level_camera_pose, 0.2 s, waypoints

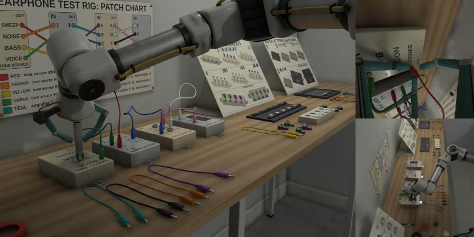R -243 286 824, -17 82 54, -26 -57 78, 27, tips 0 -20 169, 17 10 167, -17 10 167. Base. Camera 318, 0 25 97, 100 0 0
R439571456483582554474443578027t500500500i500500500m500500500 B500500500

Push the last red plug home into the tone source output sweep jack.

R440570454487590541472457586032t500492504
